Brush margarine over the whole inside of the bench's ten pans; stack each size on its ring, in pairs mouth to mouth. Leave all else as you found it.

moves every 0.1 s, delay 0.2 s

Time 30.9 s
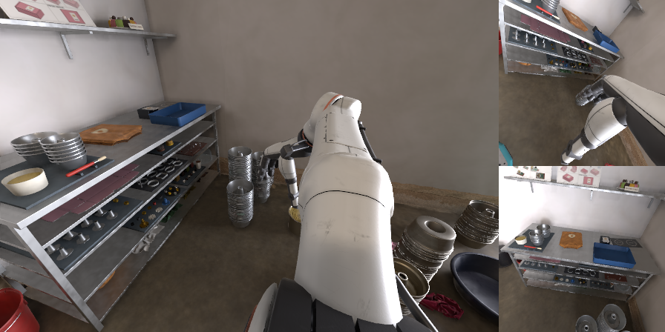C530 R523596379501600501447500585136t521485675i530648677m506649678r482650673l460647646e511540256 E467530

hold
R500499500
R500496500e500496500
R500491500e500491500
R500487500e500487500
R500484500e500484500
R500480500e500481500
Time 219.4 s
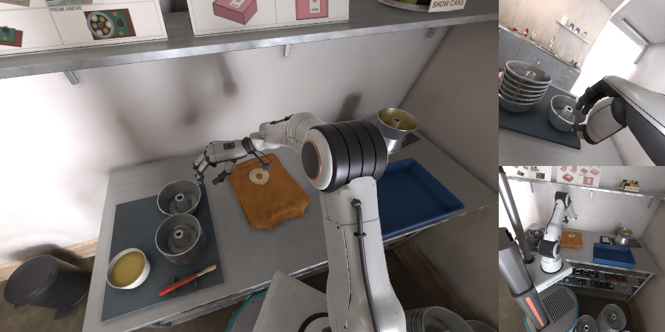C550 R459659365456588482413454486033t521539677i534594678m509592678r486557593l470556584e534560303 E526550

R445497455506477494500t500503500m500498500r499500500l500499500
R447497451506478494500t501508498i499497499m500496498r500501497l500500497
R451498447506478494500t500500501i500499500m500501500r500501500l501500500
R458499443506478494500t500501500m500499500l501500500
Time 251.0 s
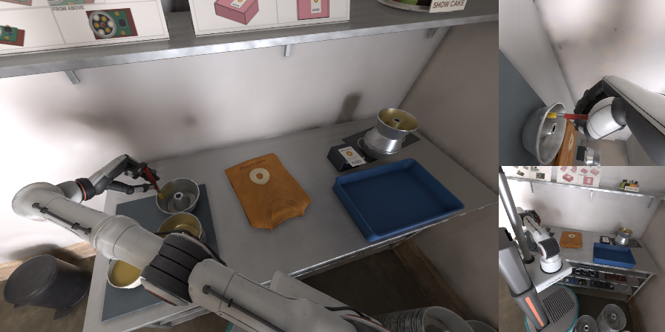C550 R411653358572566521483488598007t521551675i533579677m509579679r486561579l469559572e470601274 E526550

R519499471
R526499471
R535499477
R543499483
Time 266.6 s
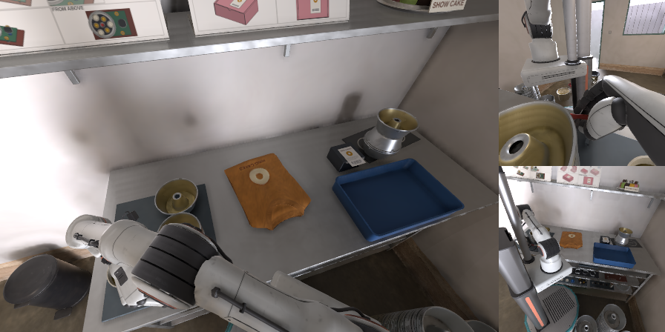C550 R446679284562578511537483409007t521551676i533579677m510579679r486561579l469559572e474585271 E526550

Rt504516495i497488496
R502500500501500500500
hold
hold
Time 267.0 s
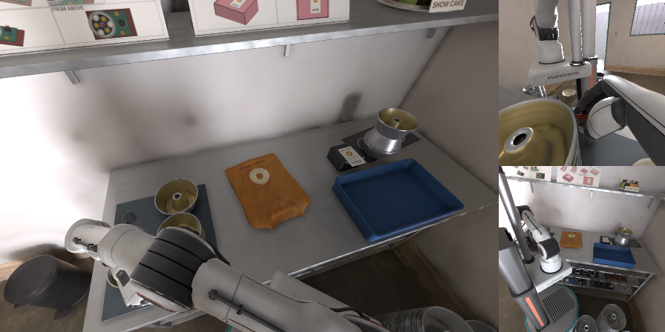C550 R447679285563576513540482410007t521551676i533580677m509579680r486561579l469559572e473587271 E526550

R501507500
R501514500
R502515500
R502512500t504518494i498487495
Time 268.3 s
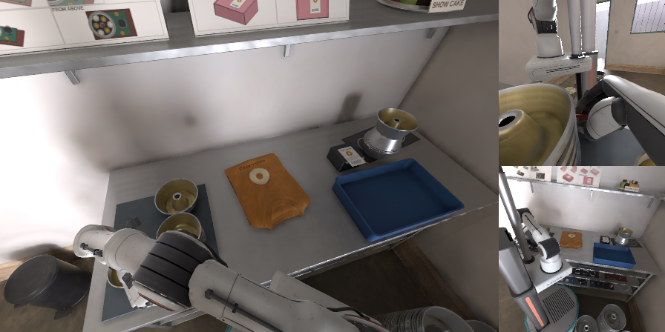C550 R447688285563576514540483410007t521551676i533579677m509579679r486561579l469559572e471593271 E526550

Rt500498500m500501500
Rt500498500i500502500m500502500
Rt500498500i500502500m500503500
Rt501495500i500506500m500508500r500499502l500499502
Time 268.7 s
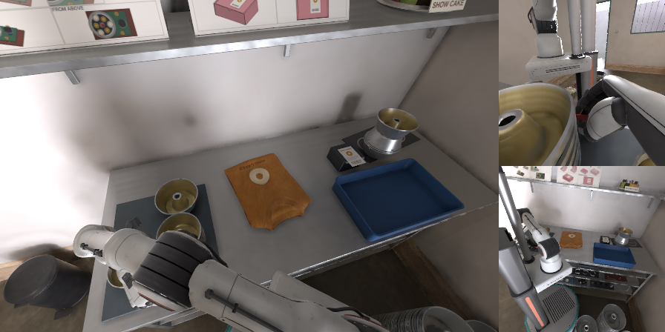C550 R447688285563576514540483410011t520548676i533581677m510580679r486561579l469559572e471593271 E526550

Rt501492501i500509501m499515500l501496504
Rm499516500r500497508l500499506
Rt500493501m499509500r500498505l502497506
Rt499493501m500499500r500498509l501499507
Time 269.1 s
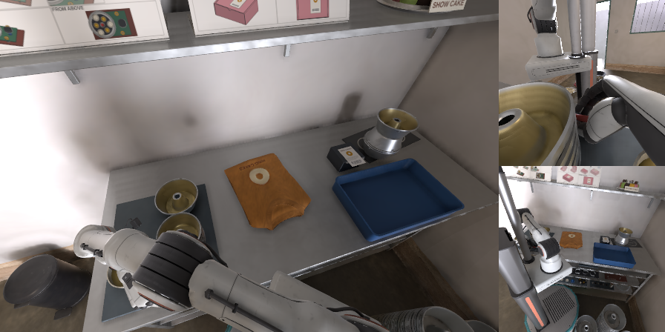C550 R447688285563576514540483410025t522544676i533589678m509591678r486560581l469557575e471593271 E526550

Ri500501500m500496500r500499507l501499506
Rt499494501r500499506
R502497500t499494501l501500502
R502494500t498494501m500499500
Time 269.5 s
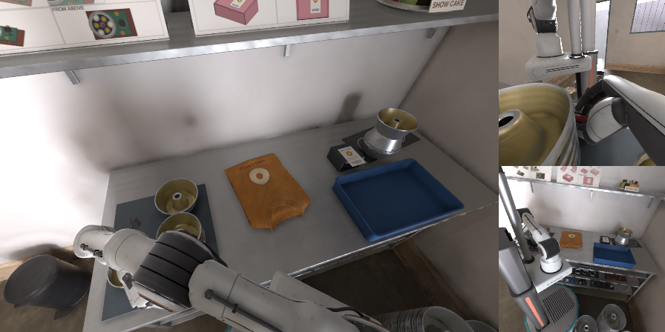C550 R447688285563576514540483410030t522541676i533591678m509593678r486557592l469555583e471592271 E526550

R501489500t499498500
R501486500t500504500
R501489500t500506499
Rt501505500
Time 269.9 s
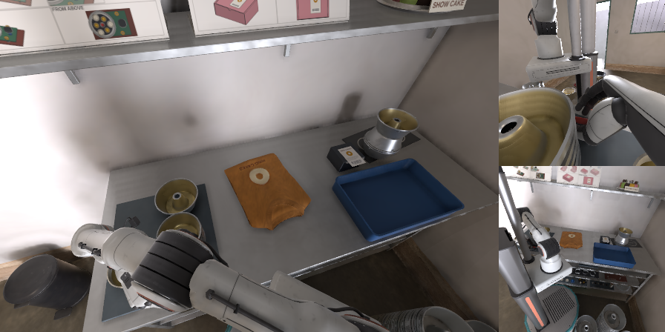C550 R447685285563576514540483410034t521536677i533591678m509592678r486557594l470555584e471591271 E526550

R502500500
hold
R501498500t500497500i500503500m500503500
R499487499500501501500t500491500i500509500m500508500
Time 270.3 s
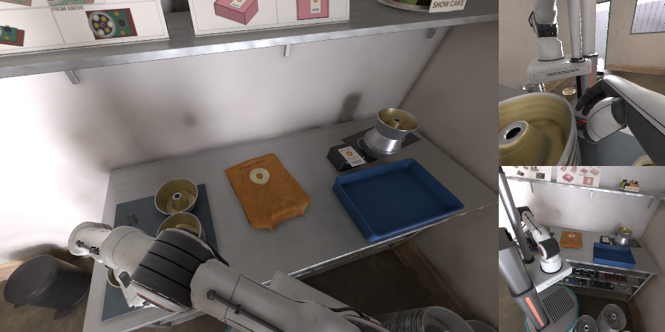C550 R447683285563576514540483410029t521542677i533591678m509592678r486557594l470555584e472589271 E526550

R495476499500503503500t500489500i500510500m500510500
R484474498502508507500
R472478498503514512500i500503500
R462479503504518515500
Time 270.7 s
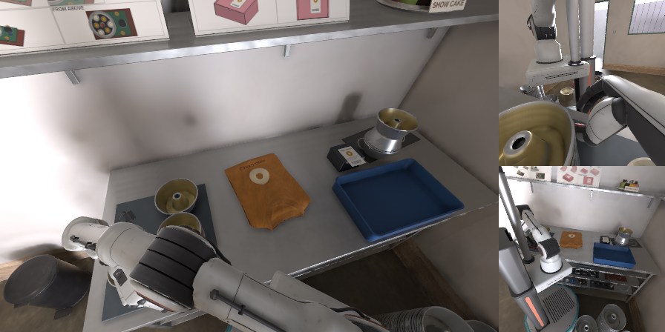C550 R445677284561578512538484409047t521532677i533601678m509601678r486557594l470555584e473586271 E526550

R457479510504520516500
R458483521505522517500
R463487533506523517500
R473490546505523515500
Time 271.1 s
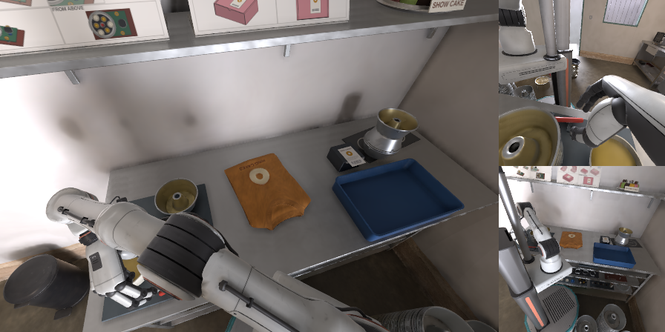C550 R427668286545589503513496401050t521530677i533602678m509602678r486557594l470555584e477581274 E526550

R482492557504525515500
R495493562502525514500
R506492566502525513500
R514493565502525512500
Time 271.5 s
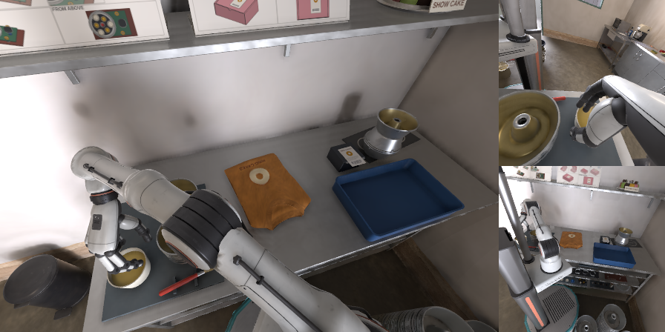C550 R415665306526597496477502403050t521530677i533602678m509602678r486557594l470555584e483580283 E526550

R519494563502524511500
R522498563504524509500
R521502560505524507500
R519505554506521505500
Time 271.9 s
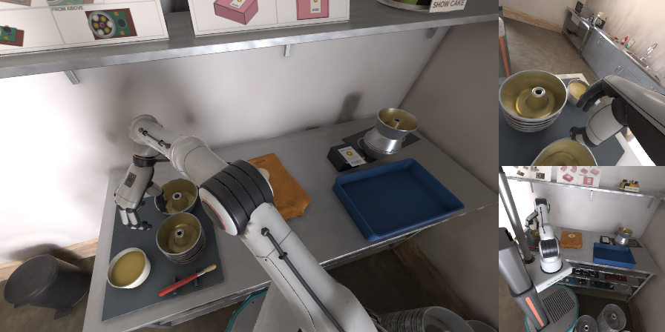C550 R419662330510599491447498415051t521530677i533602678m509602678r486557594l470555584e496575295 E526550

R516506545506517503500
R512506532506512501500
R509504523505508500500
R504502511503504500500
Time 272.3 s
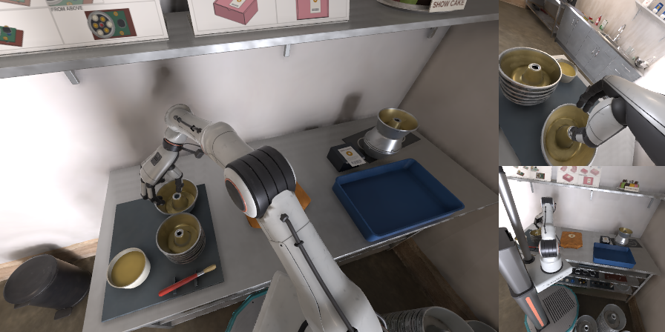C550 R427665355500600496422498438051t521530677i533602678m509602678r486557594l470555584e506572301 E526550

hold
R501500499
hold
R501499499501500500500
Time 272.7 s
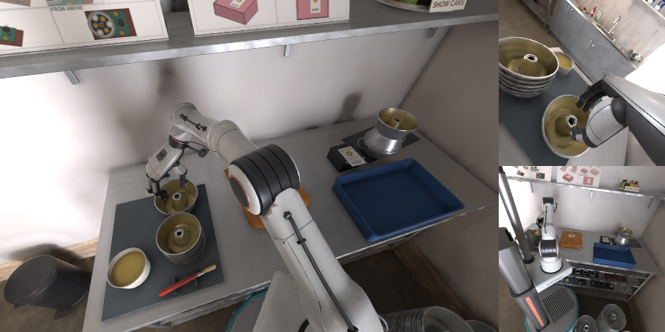C550 R428665360500600499419500442051t521530677i533602678m509602678r486557594l470555584e508572302 E526550

hold
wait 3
R501499498
hold
R500499498
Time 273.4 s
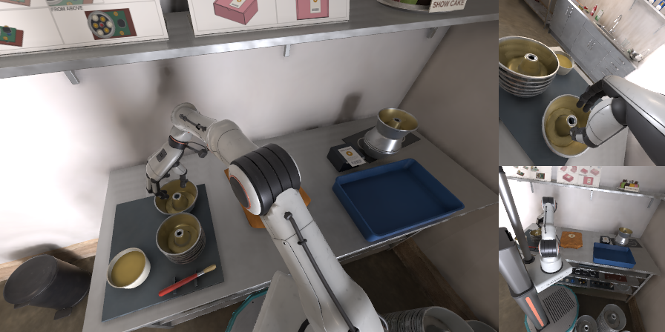C550 R428665360500600500419500442051t521530677i533602678m509602678r486557594l470555584e508571301 E526550

hold
hold
hold
R501507499
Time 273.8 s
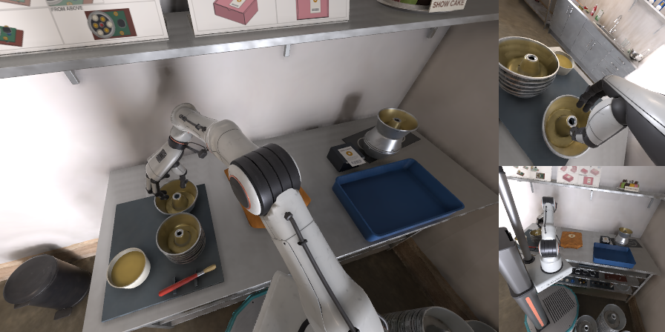C550 R428666360500600500419500442051t521530677i533602678m509602678r486557594l470555584e508571301 E526550

R501515498
R501520497
R501520498
R501519498
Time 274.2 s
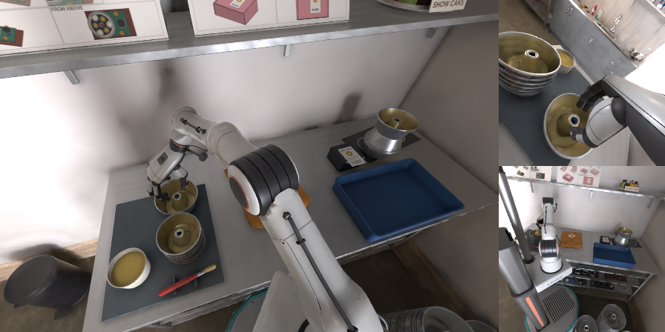C550 R428670360500600500419500442051t521530677i533602678m509602678r486557594l470555584e507572302 E526550

R501517499
R500515499
R501513499
R501506499
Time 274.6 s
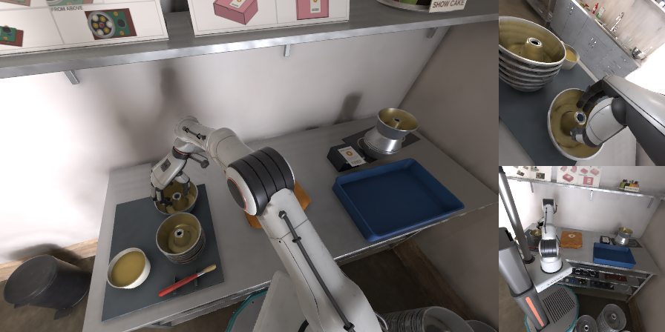C550 R428677359500600500419500442051t521530677i533602678m509602678r486557594l470555584e506575303 E526550

hold
R500499499
hold
Rt500505500i500498500m500497500
Rt500507500i500496500m500494500
Ri500496500
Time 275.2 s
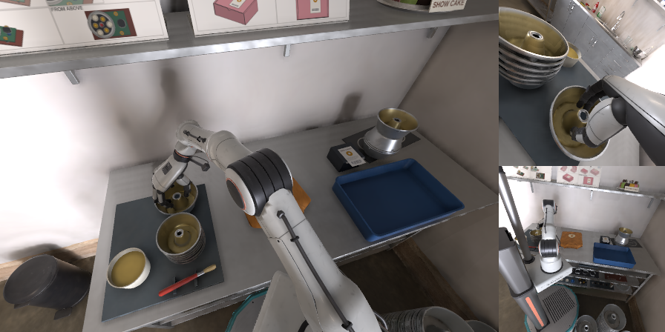C550 R428681359500600500419500442051t521530677i533602678m509602678r486557594l470555584e506577304 E526550

Rt500505500i500496500m500494500
Rt500500499i500496500m500499499
Ri500496500
Rt500503499i500501500m500498499
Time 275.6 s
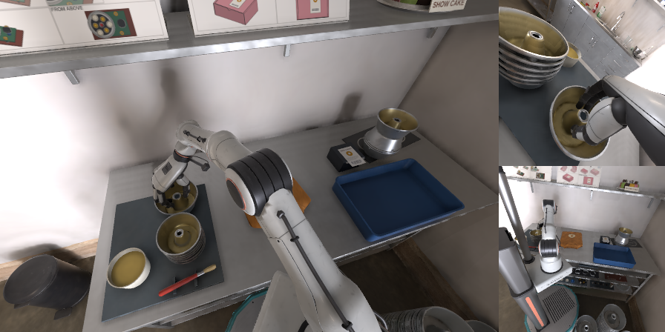C550 R428681359500600500419500442041t521535677i533597678m509597679r486557594l470555584e506577304 E526550

Rt501515497i500496499m500493498r500500498l500501499
Rt502526494i499491498m500488497r500500496l501500496
Rt503533491i498485496m499484495r500500496l501501496
Rr500500496l501501496
Rm499484494r500500496l501501496
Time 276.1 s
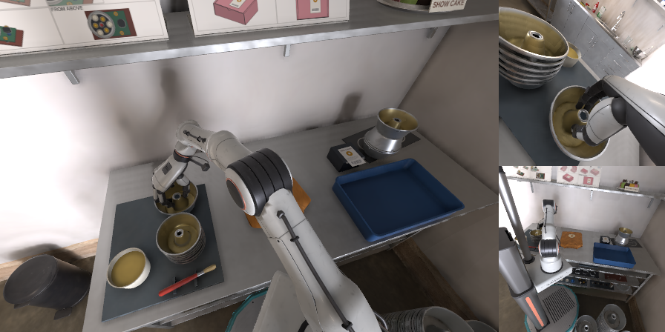C550 R428681359500600500419500442038t522537676i534596678m509596678r486557592l470556583e506577304 E526550

R501497499r500501496
R501486499r500501496l500501497
R501474499r500501496l500501497
R500465499
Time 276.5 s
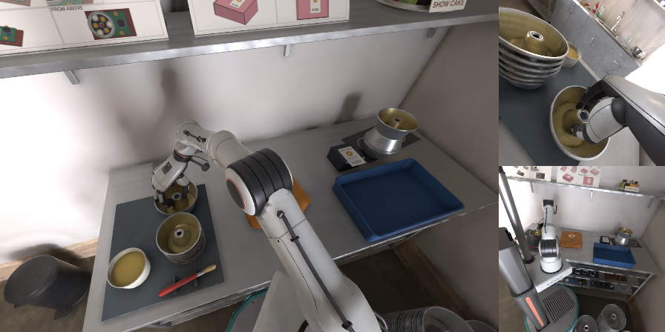C550 R428681359500600500419500442036t522538677i533596678m508596678r486557586l470557577e506577304 E526550

R502464501500501500500t502530490r499501497l500501497
R507469511502504501500
R514478523505507502500r499502498l500501498
R522489536508511503500
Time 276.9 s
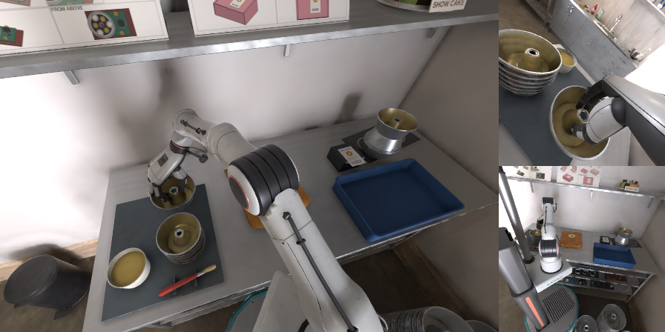C550 R428670359500600500418500442036t522538677i533596678m508596678r486558583l470558575e508571301 E526550

R527498547511515503500
R531503551513517504500t501530491r500502499
R532503554515519504500
R532503553516520503500
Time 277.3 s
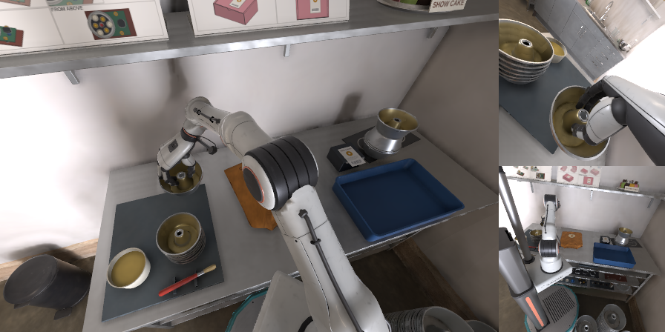C550 R436663375497599511410503456036t522538676i533596678m508596678r485560580l469559572e514566301 E526550

R532504553518521503500
R534504550518522502500
R538503547517522501500
R544502541516522499500
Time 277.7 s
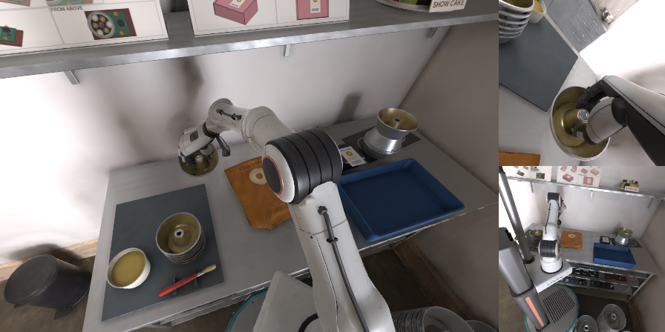C550 R450665400499594533401504486036t522538676i533596678m508596678r486561580l469559572e522562301 E526550

R550502536515523497500
R555500529514522496500
R558499524512520495500
R559496519511519494500
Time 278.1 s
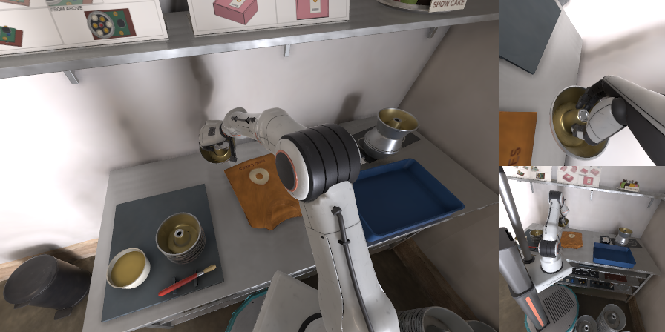C550 R469666420513585551402503520036t522538676i533596678m508596678r486561580l469559572e526558299 E526550

R561496516510518493500
R561496513509517492500
R562495512509517491500
R562495512509518490500
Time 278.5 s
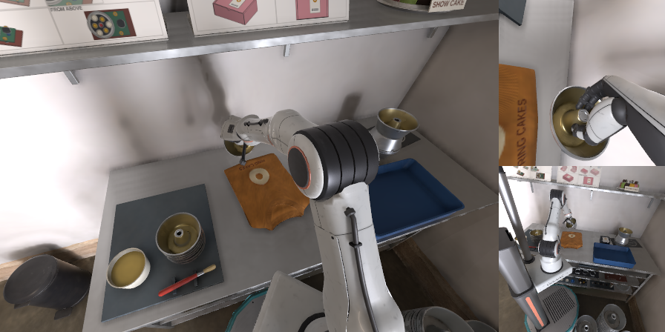C550 R496665430535575556412505547036t522538676i533596678m508596678r486561580l469559572e531556298 E526550

R562496512509518489500
R561498513508519488500
R560501513507521486500
R557508509504523485500
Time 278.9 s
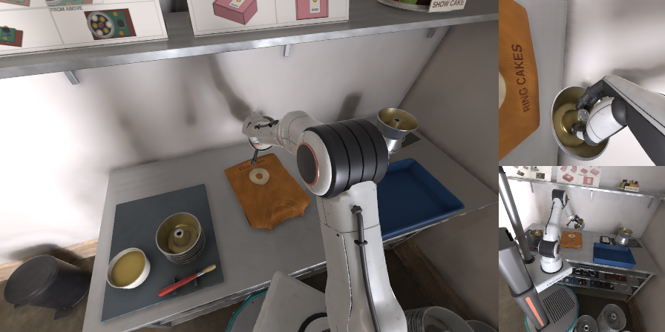C550 R520662435555564554426507567036t522538676i533596678m508596678r486561580l469559572e534556299 E526550

R552514503501524485500
R541518494499522486500
R531521488497519489500
R520518487496514492500
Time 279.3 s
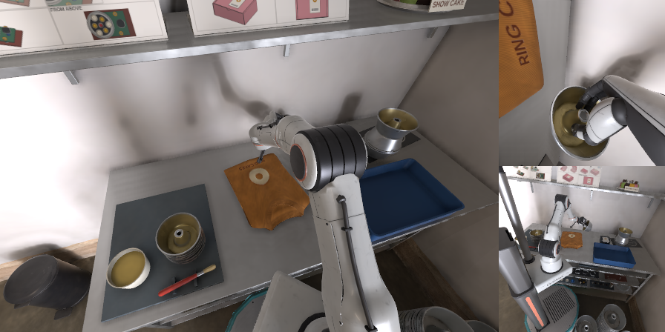C550 R550664439583546532457515589036t522538676i533596678m508596678r486561580l469559572e533566308 E526550

R512513489497510494500
R505506492498505496500
R501502496
hold
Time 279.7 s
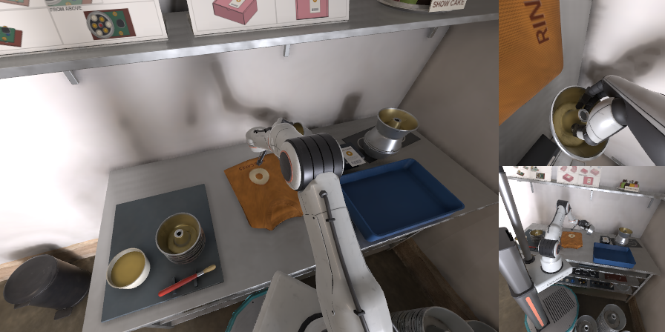C550 R561672434592537511480523595036t522538676i533596678m508596678r486561580l469559572e530576314 E526550

hold
hold
hold
R500504498500500502500
R500509497500500504500
